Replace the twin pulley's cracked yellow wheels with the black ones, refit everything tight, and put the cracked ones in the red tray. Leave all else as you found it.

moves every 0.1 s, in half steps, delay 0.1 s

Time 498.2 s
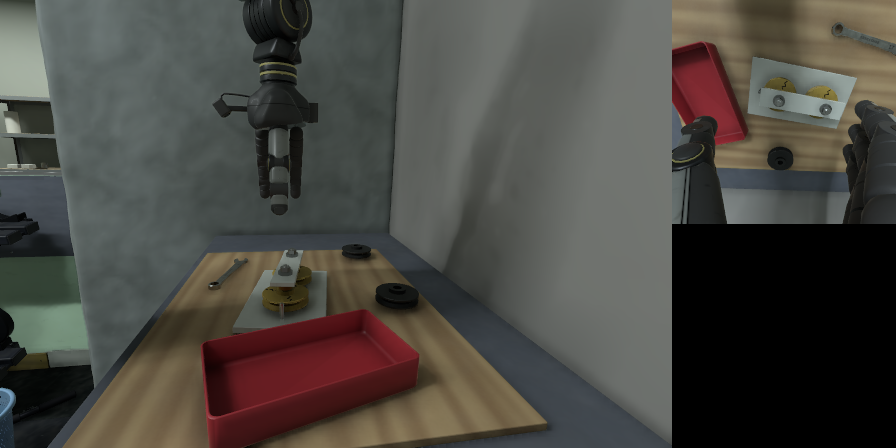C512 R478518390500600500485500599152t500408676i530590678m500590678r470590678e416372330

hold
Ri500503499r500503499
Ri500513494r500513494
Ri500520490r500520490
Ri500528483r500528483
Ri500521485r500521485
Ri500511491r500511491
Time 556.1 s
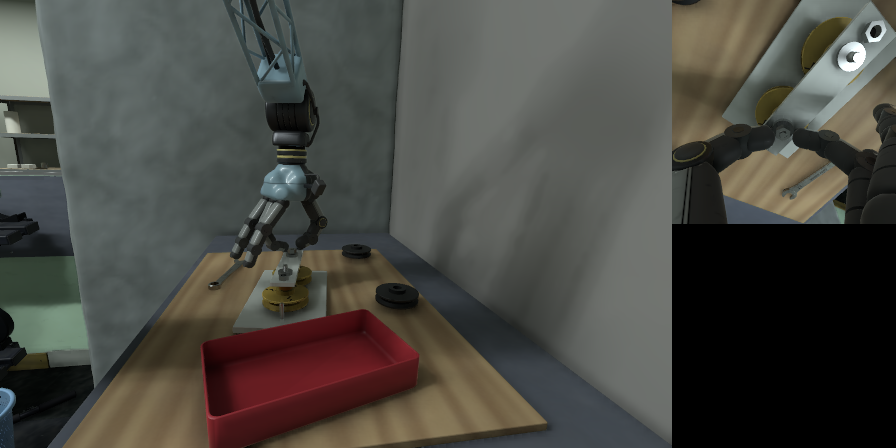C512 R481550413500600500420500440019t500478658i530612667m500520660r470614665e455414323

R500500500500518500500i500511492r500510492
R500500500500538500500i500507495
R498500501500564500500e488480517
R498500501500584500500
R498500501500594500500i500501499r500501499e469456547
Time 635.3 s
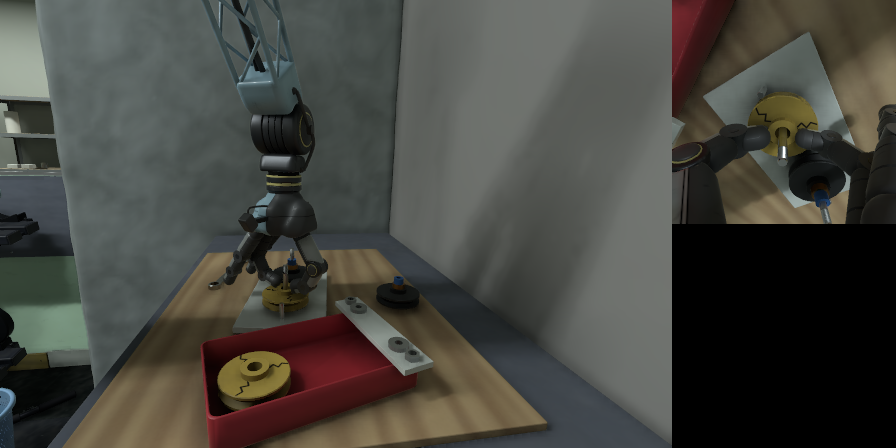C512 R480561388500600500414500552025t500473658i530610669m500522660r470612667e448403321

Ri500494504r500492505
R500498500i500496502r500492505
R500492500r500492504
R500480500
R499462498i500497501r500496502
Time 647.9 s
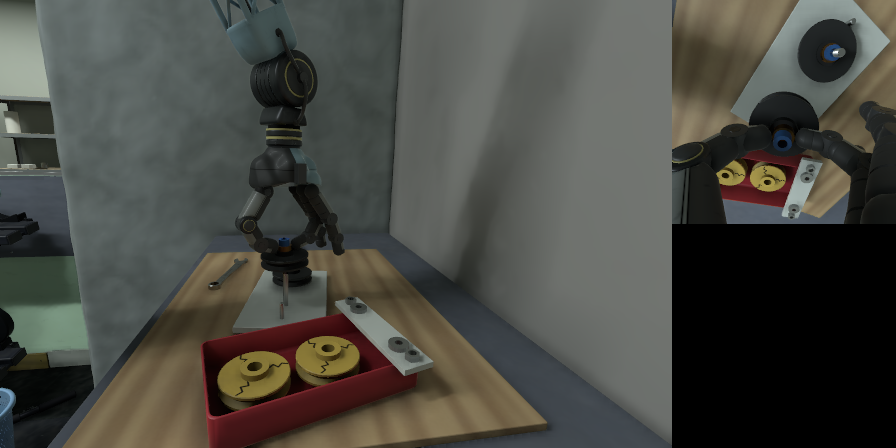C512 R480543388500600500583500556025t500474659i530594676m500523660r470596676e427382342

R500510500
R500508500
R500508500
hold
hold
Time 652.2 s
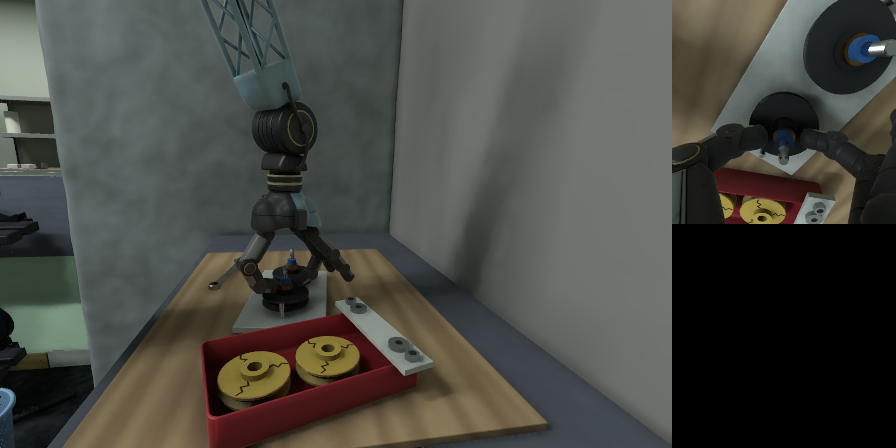C512 R481560388500600500583500556035t500470658i530621659m500528660r470621660e436392347

R534466469500506500500
R553468452500506500500
R568472438500508500500
R576480432500510500500
R577486429500510500500i500501499
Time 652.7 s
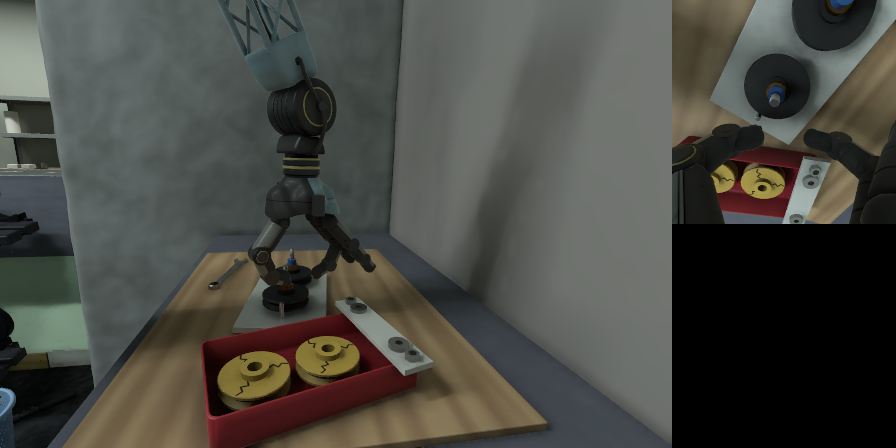C512 R492552377500600500586500551042t500467658i530624658m500531660r470624657e437390336

R577494429500510500500
R579496428500510500500
R575500433500508500500
R567506440499508498500
R553508453501506497500
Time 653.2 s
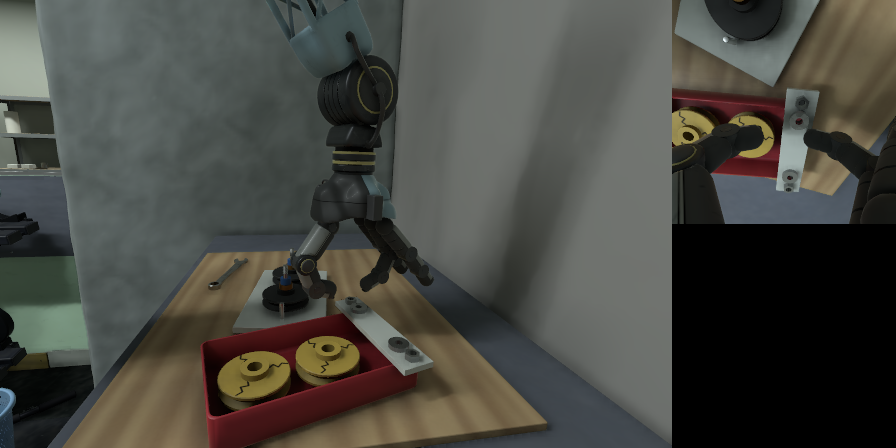C512 R511551359499600500590501544042t500466658i530623658m500532660r470624657e443396325

R538512467499506498500
R521510479
hold
hold
hold
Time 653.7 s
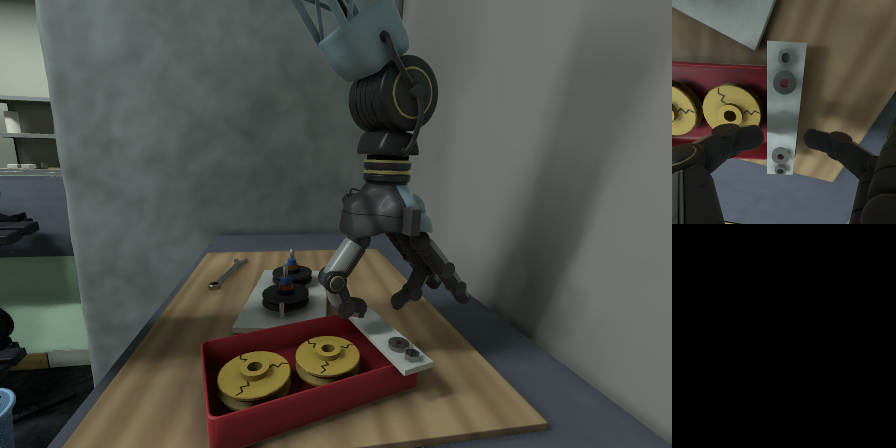C512 R518553353500600500591500541042t500466658i530623658m500532660r470624657e445399323

hold
R498512501e507508490
R498524501e512516492
R500532500e514520498
R501528502e511516504
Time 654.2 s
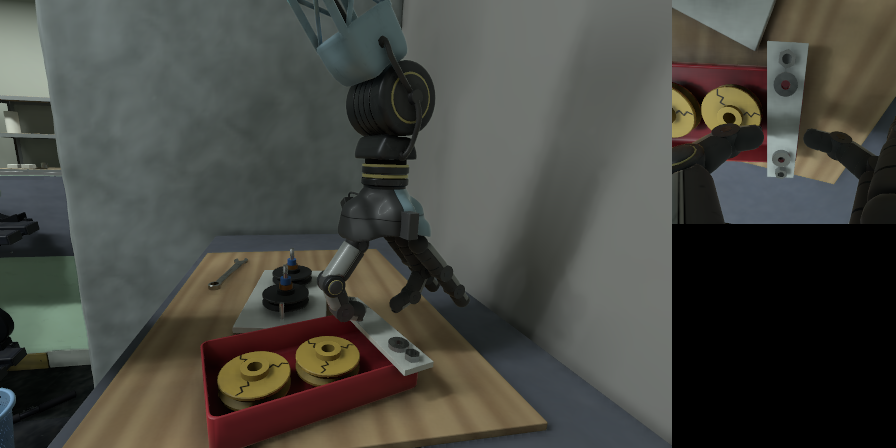C512 R518556353500600499591500541042t500466658i530623658m500532660r470624657e447401322

R500516500e508510503
Re503504501
hold
Rt500503500m500498500
Rt500507500m500495500
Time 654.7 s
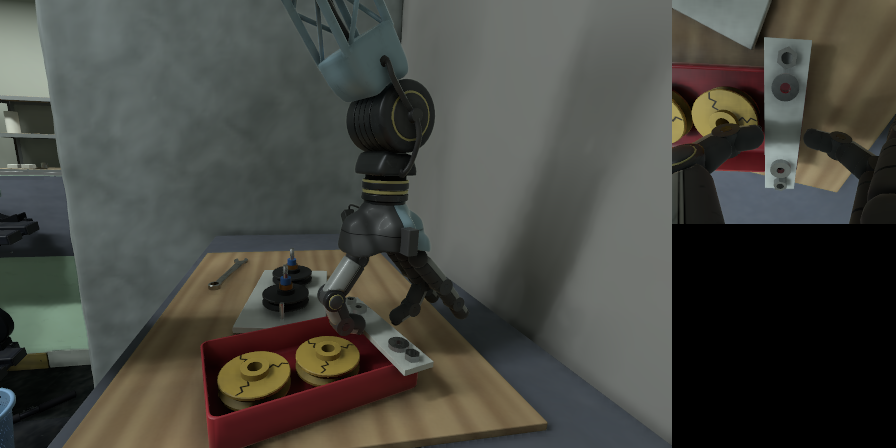C512 R518559353500600499591500541042t500466658i530623658m500532660r470624657e448403323

Rt500510500m500491500
Rt500511500m500489500
Rt500500499i500501499m500499499
Rt500505496i500498501m500489494r500496503
Rt500510492i500495504m500481488r500493506
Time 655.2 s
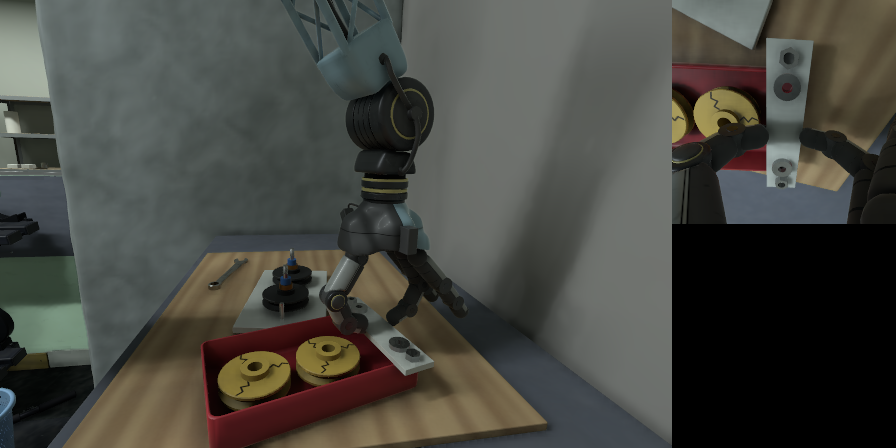C512 R518559353500600499591500541033t500471659i530623659m500527661r470624657e448403323

Rt500513492i500492506m500478487r500492506
Rt500516492i500494505m500476487r500492506
Ri500496503r500492506
Ri500498501r500492505
Rr500492505
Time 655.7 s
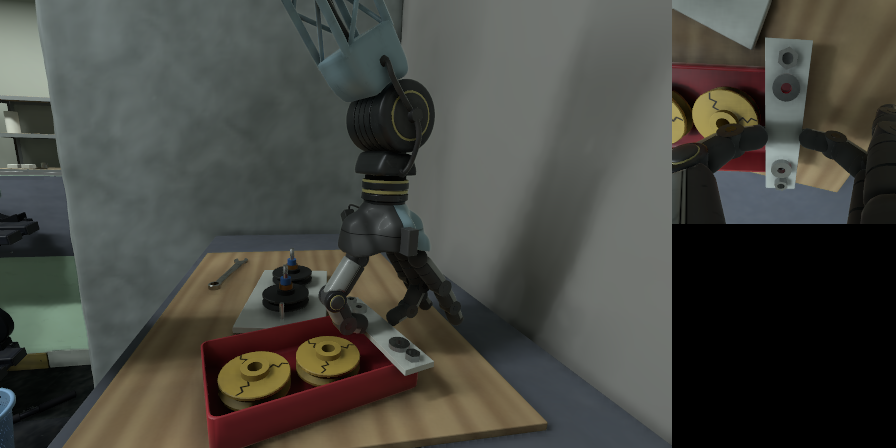C512 R518559353500600499591500541033t500470658i530610669m500527660r470612667e448403323

Rr500492505
Ri500502498r500492505
R500496500r500492505
R500492500r500493504
R498480505502502499500
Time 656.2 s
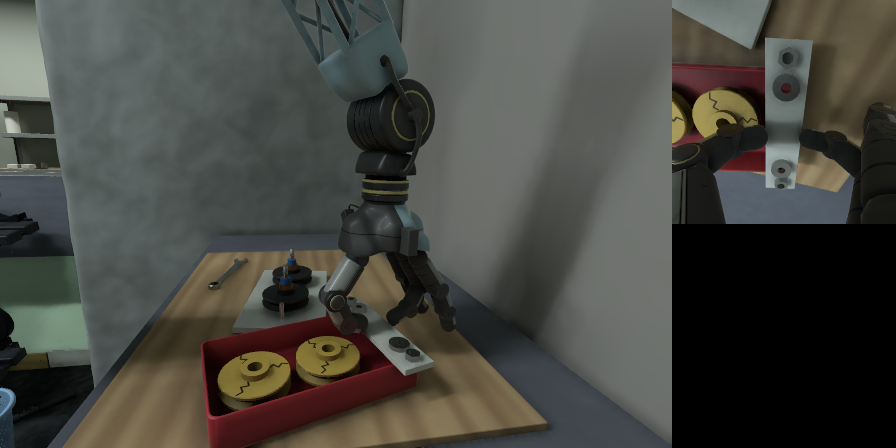C512 R518559353500600499591500541033t500471658i530602674m500526660r470600674e448403323

R491464513502506499500
R479454532500512500500
R466450555500516500500
R455458578500518500500
R447468586500520500500
